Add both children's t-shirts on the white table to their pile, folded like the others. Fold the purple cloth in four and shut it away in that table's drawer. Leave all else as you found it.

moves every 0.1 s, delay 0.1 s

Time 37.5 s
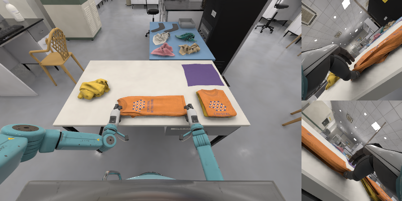C551 R556649349499571571499429571037t515520625i521573625m504572625e558610230 L451649348500571570500570429037t515480624i521427625m504427625e402582280 E500552

Ri500499500 Lt500499500i500501500
Rt500501500
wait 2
R500499495 L500498495
R500497490 L500496490
R500494484 L500494484501500500500e495498497
R500492480 L501492480
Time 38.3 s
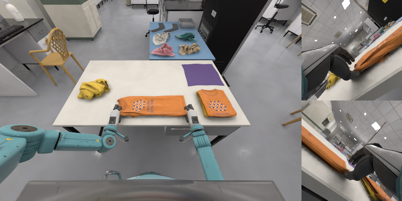C551 R556648346499571570499430571036t515521625i521572625m504573625e558609226 L451648345500571570500570429036t515479624i521428625m504428625e400582279 E500552

R501489480499500500500 L501488479498500500500
R501487481496500500500 L500486480495500500500
R500484483494500500500 L500483483494500500500
R500482484493500500500 L501482485493500500500
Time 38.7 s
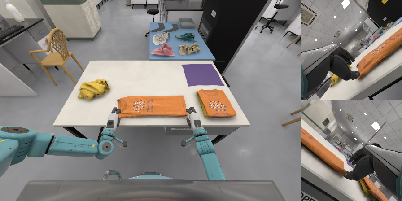C551 R556644339500573569499431573036t515521625i521572625m504573625e561608219 L451644338500573568501568427036t515479624i521428625m504428625e396580277 E500552

R500480486493500500500 L500481487493500500500
R500480488493500500500 L500481488493500500500e488485500
R500483491494500500500 L500483491494500500500e491487502
R500488494496500500500 L500487494496500500500
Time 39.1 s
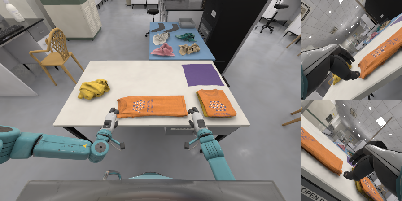C551 R556636332500580560500440580036t515521625i521572625m504573625e571606213 L451635331500580560501560420036t515479624i521428625m504428625e389573276 E500552

R500494497498500500500
L500498499
hold
hold
